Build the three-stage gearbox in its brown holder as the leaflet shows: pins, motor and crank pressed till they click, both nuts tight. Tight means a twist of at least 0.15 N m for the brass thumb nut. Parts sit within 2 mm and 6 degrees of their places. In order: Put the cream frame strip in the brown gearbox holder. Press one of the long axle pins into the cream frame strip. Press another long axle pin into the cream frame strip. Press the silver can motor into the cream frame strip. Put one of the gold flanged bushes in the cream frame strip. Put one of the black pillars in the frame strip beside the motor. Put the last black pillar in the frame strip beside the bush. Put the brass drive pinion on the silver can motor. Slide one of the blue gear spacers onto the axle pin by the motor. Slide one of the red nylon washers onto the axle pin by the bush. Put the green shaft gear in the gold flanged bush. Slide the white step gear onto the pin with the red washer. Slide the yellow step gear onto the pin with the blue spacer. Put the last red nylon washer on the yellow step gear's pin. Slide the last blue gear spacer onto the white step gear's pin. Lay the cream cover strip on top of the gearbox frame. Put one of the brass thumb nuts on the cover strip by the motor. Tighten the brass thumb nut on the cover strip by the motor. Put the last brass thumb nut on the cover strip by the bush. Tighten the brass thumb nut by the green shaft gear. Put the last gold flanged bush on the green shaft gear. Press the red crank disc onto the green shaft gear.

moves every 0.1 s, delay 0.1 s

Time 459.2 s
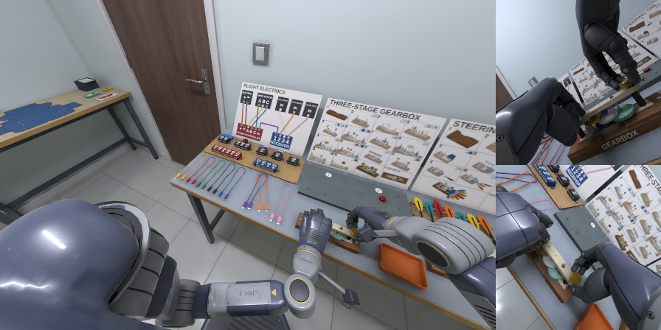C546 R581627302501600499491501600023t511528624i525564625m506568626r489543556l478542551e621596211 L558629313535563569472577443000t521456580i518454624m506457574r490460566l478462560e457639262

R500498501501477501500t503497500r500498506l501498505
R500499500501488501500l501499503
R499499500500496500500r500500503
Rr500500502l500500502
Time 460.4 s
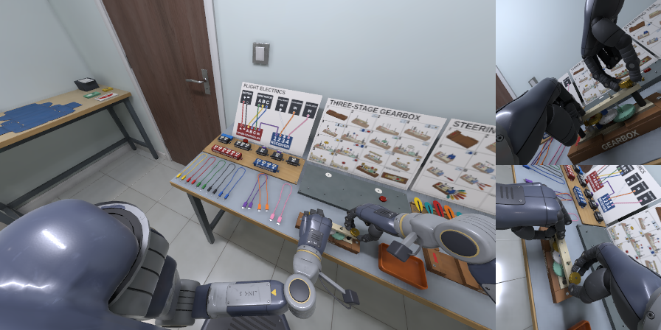C546 R581626302500600500464500593020t515527625i524562626m506563625r490540566l478539560e621595210 L558629313535563569472577443000t521456580i518454624m506457574r490460566l478462560e457639262

Rt501514496i499494498m500495498r500500498l501501498
Rt502525491i498490496m500491495r500500497
Rt503530488i498486495m499487494l501501497
Rt503528489r500500497l501500497
Rt503528489i497485494m499487494r500500497
Rl500500498
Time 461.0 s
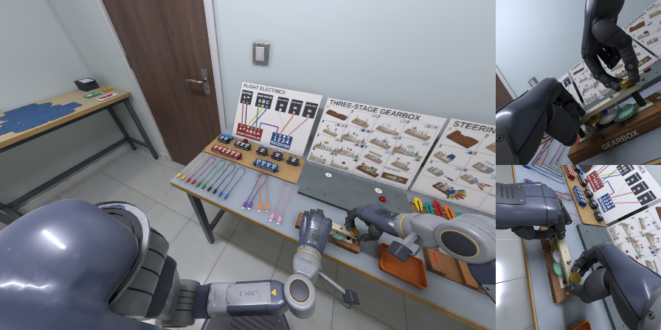C546 R582626302500600500464500593016t515531624i525561625m505562624r490540563l479539556e621595210 L558629313535563569472577443000t521456580i518454624m506457574r490460566l478462560e457639262

Rr500500497l500500498
hold
Rr500501497l500501498
R499499500500507500500
R499499500500515500500
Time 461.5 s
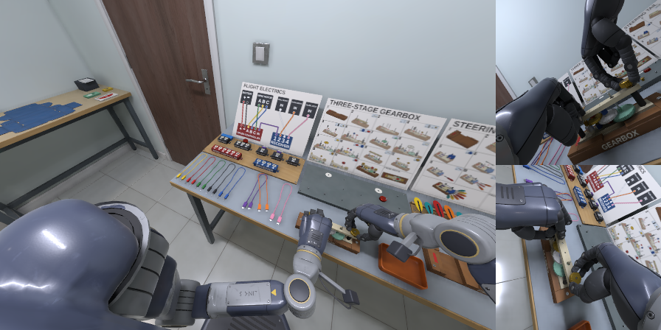C546 R581626302500600500468500595016t515531624i523561625m505561624r490541558l479540553e621595210 L558629313535563569472577443000t521456580i518454624m506457574r490460566l478462560e457639262

R499500500500525500500i498486495r500501498l500501498
R499500500500533499500
R499499500500538499500e499505519
R500499500500539500500t509528489m500485494r499501499l500501499
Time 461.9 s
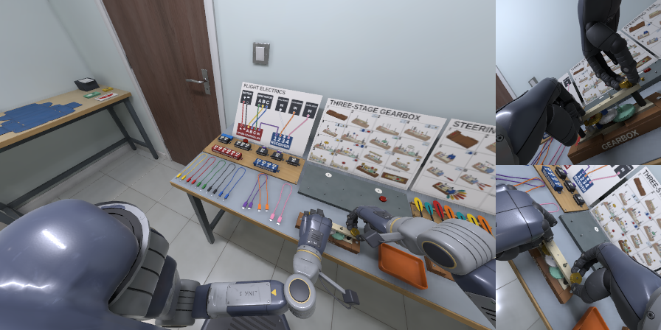C546 R581627302500600500512500599015t508532623i524559625m505563625r490542557l478541551e620597214 L558629313535563569472577443000t521456580i518454624m506457574r490460566l478462560e457639262

R500499500500533500500
R500499500500525499500t515527490
R500499500500515499500
Rt517527489
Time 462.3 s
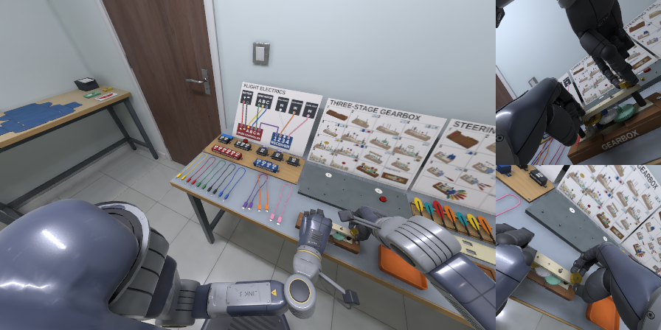C546 R581627302500600500548500588014t507532623i524560625m505561625r489542556l478542551e619600223 L558629313535563569472577443000t521456580i518454624m506457574r490460566l478462560e457639261

Ri497486495m500487494
hold
Rt514524491i497487495m500489495
Rt506510498i498494498m500495498
Rt500499500i499500500m499500500
Rt500498500i500502500m500502500
Rt501497500i500503500m500503500
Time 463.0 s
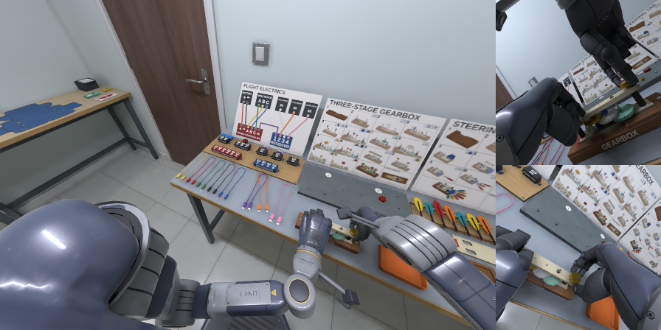C546 R581627302500600500548500588017t507531623i525562625m505563625r489542556l478542551e619600224 L558629313535563569472577443000t521456580i518454624m506457574r490460566l478462560e456639261

Rt501497500i500504500m500503500
Rt504494501i500507500m500506500r500500503l501498503
Rt505495501i499505500r500499504l500499503
Rt505497501m501503500r500498507l500499503
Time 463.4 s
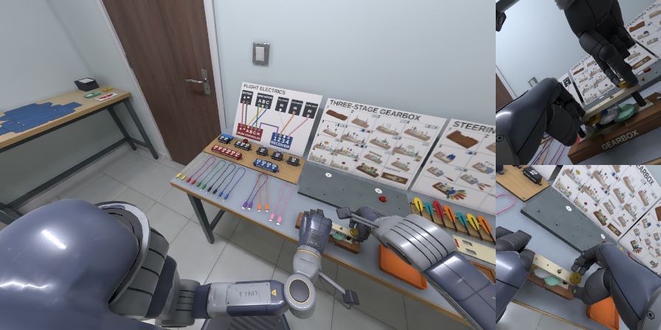C546 R581627302500600500548500588027t509526624i525567625m505568625r490542557l478541552e619600224 L558629313535563569472577443000t521456580i518454624m506457574r490460566l478462560e457639262

Rt504499500l501499506
Rr500500504
Rr500500502l501499504
Rt501500500r500500502
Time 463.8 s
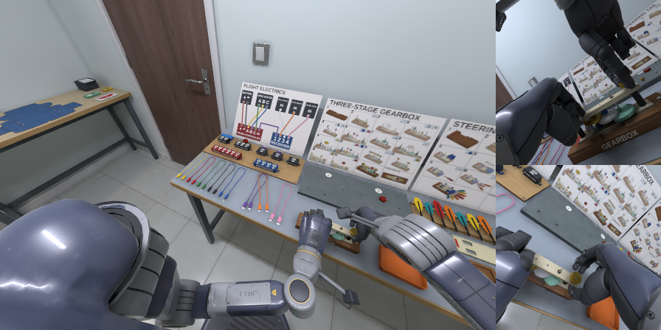C546 R581627302500600500548500588030t514524624i524569625m506570625r490541563l479540557e619600224 L558629313535563569472577443000t521456580i518454624m506457574r490460566l478462560e457639262

Rl500499501
Rr500500502
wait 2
R499494500
R499488500e504492506
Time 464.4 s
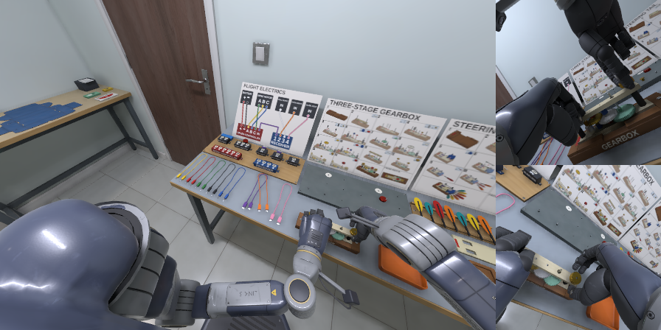C546 R581626302500600500548500588030t515524624i524569625m506570625r490541566l478539559e619600224 L558629313535563569472577443000t521456580i518454624m506457574r490460566l478462560e457639262

R501486502
R504487504
R508491507500498500500
R512496510500496500500
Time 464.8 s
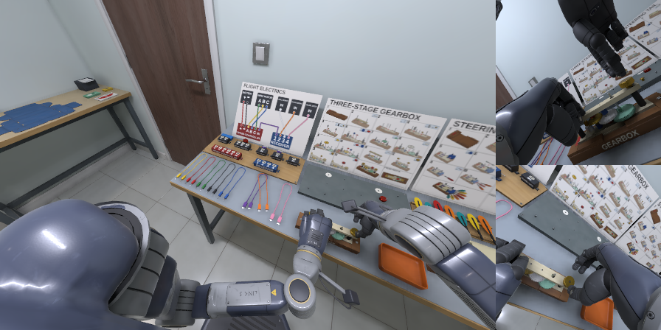C546 R583620304500600500547500588030t515524624i524569625m506570625r490541566l478539559e620596226 L558629313535563569472577443000t521456580i518454624m506457574r490460566l478462560e457639262

R517498514501495500500
R522499517501493500500
R521500517501493500500
R518500514501494500500e502495496
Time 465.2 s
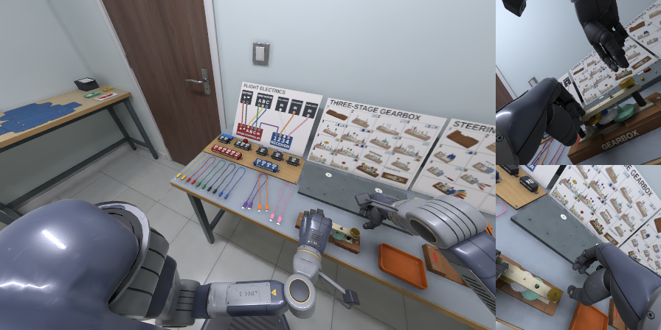C546 R592620311500600501539500592030t515524624i524569625m506570625r490541566l478539559e621596224 L558629313535563569472577443000t521456580i518454624m506457574r490460566l478462560e457639262

R511499508
R503499503
hold
hold
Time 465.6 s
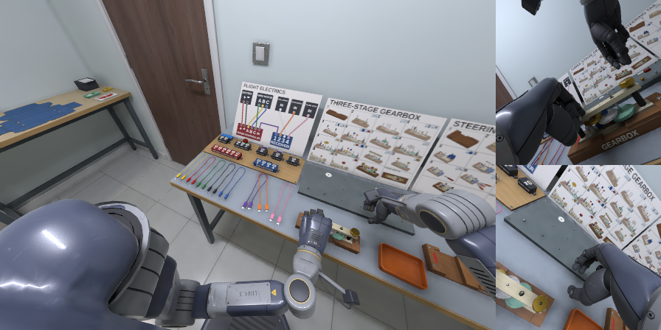C546 R595620313500600501536499593030t515524624i524569625m506570625r490541566l478539559e622594223 L558629313535563569472577443000t521456580i518454624m506457574r490460566l478462560e457639261

R499500500
Rt500498501i500504501m500498499
Rt500488502i498515502m499486490
Rt500475501i497527501m499478474
Rt501471499i493530498m500477457
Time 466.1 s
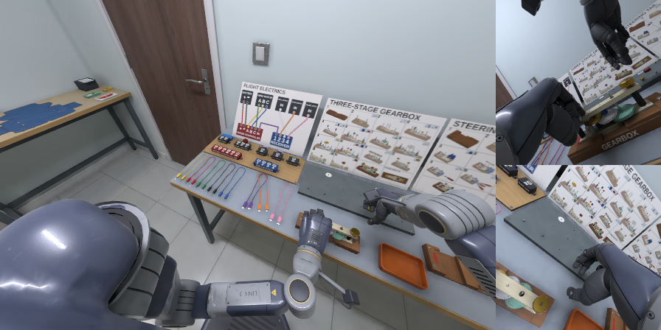C546 R595620313500600501536499593041t515513626i522583628m505556614r490541566l478539559e622595223 L558629313535563569472577443000t521456580i518454624m506457574r490460566l478462560e457639261

Rt500474497i494522496m501488462
Ri494511497m501498478
Rm500499491
Ri499503499m500499496
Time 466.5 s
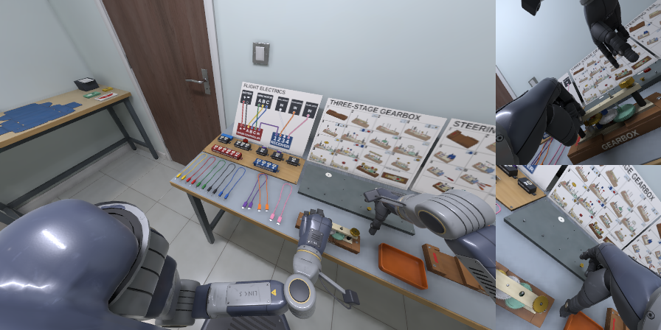C546 R595620313500600501536499593071t515488623i515605624m506544577r490541566l478539559e622595223 L558629313535563569472577443000t521456580i518454624m506457574r490460566l478462560e457639261

Rt500502501i500498501
R505502504500497500500t500510502i500489502m500500499
R512505510500493499500t500511501
R518508515501489499500t501513501i500487499
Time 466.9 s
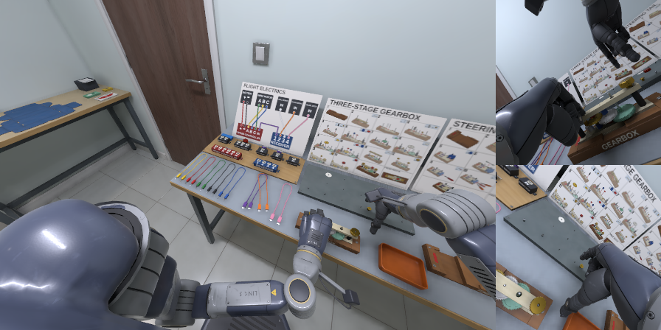C546 R597621315500600501531499595060t514494624i515596626m506543574r490541566l478539559e622595222 L558629313535563569472577443000t521456580i518454624m506457574r490460566l478462560e457639262

R523510519502487500500i500490493
R525511520502486500500t500505499i500489488
R524510519502486500500t500501497i501489483e501498502
R519509516501489500500t500505493i501490488
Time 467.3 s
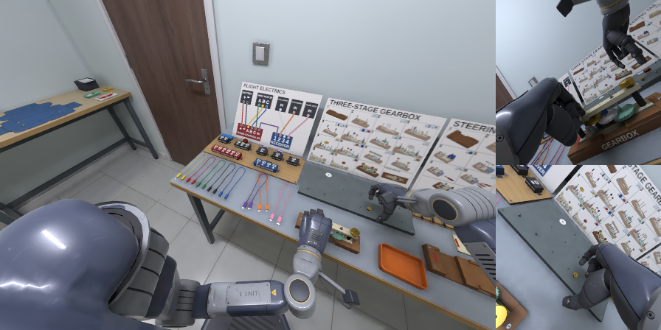C546 R608626324500600503511497599043t515504624i515581614m506543574r490541566l478539559e621595222 L558628313535563569472577443000t521456580i518454624m506457574r490460566l478462560e457639261

R515507512501491499500t500510486i501490494
R511507510501493499500t500511484i501490499
R509509508501494500500t501510487i501495500
R506511506501494500500t501510494i501495500
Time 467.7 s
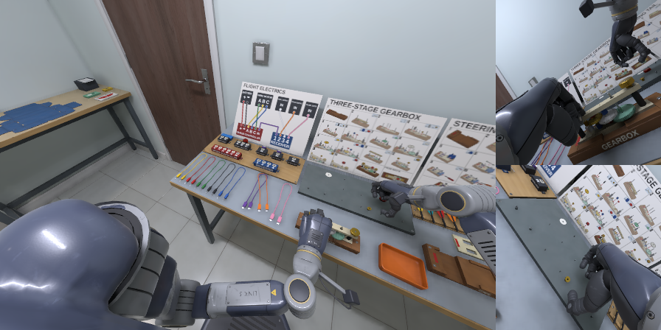C546 R614629329500600504500496600025t516516609i517569608m506543574r490541566l478539559e621595225 L558628313535563569472577443000t521456580i518454624m506457574r490460566l478462560e457639261

R505512504501494500500t501510498i500496500
R503514502501495500500t500506500i500499500
R501514501t500503499i501495498m500500498r500500498l500501499
R500510500i500499500m500501500r501500500l501500500
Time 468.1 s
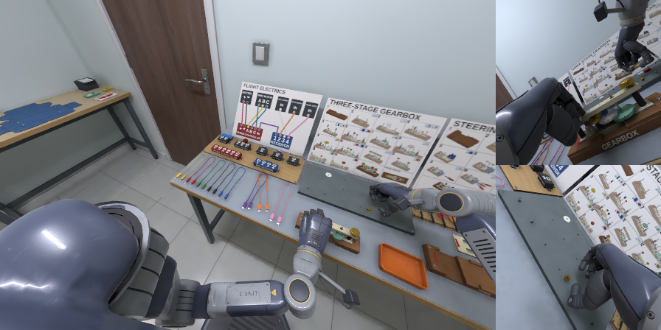C546 R615635330499600505493495600015t517525607i517566608m506543574r490541566l478539559e620598225 L558628313535563569472577443000t521456580i518454624m506457574r490460566l478462560e457639261

R499504500t501502500
Rt501503500m500500501r500500501
Rt501503499i501496498m500500499r500500499
Rt500502500i500499500m500499500r499500500
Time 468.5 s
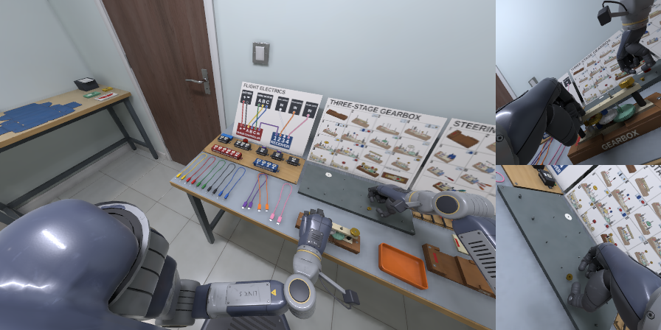C546 R616637330499600505493495600012t517528606i518565608m506544574r490540566l479539559e619598225 L558628313535563569472577443000t521456580i518454624m506457574r490460566l478462560e457639261

R497502501t500502499i500497499r500500499
R494507501t500501501i499502501m500500501r500500501e499501501
R494510501e499502500
R497510500
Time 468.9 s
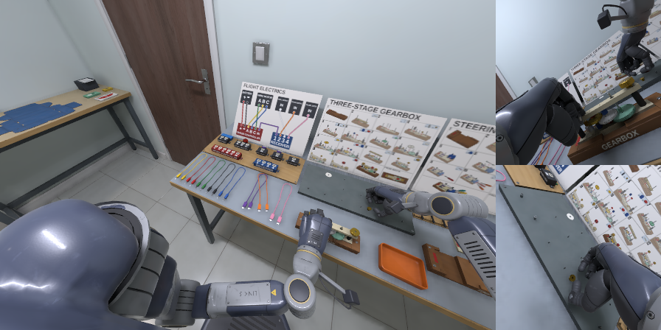C546 R614639330500600505493495600010t517529606i518564608m506543574r490540566l479539559e619599225 L558628313535563569472577443000t521456580i518454624m506457574r490460566l478462560e457639261

R499509500
R500506500
hold
hold
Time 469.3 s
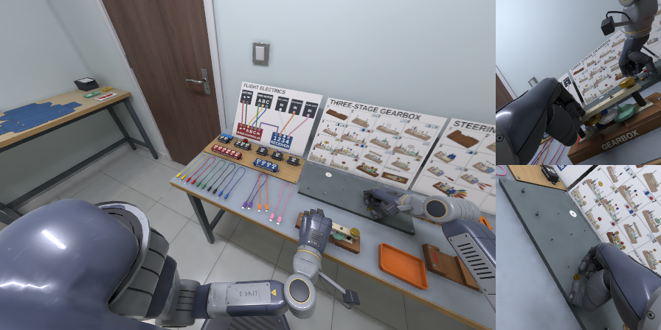C546 R614642330499600505493495600010t517529607i517565608m506543574r490540567l479539559e618600225 L558628313535563569472577443000t521456580i518454624m506457574r490460566l478462560e457639261

hold
Rt500505500i501495500
hold
Ri501495500
R499500500i500495500
Ri500495500
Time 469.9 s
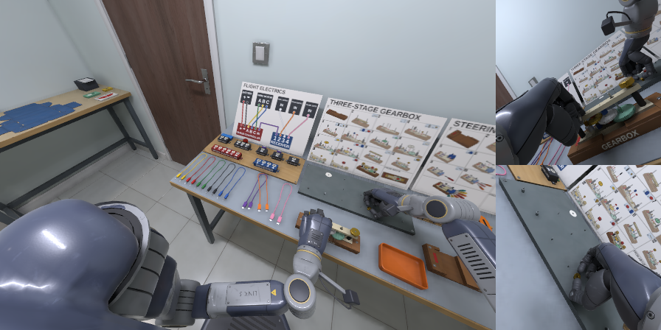C546 R614642330499600505493495600002t518534607i518560608m506543574r490540567l479539559e618600225 L558628313535563569472577443000t521456580i518454624m506457574r490460566l478462560e457639261

Rt500501500i500497500
Rt500499499i500499499m500500499r500500499
Rt500500498i500498498m500500497r500500497l500500498
Rt501502498i501496498l500500497
